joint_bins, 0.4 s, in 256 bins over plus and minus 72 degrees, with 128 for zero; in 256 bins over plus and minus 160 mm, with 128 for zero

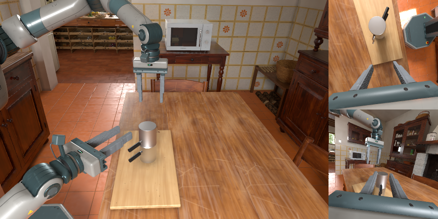R joints 15 45 -28 127 59 -20 -9, 583 -109 194, 63 77 0, 77 -63 0, 44. L joints 117 20 -127 85 -61 68 -44, 673 132 200, 0 0 -100, -100 9 0, 74. Torso joints 723. Base. Camera 683 -717 614, 5 88 -48, 100 -4 2

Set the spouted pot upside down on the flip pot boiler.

done
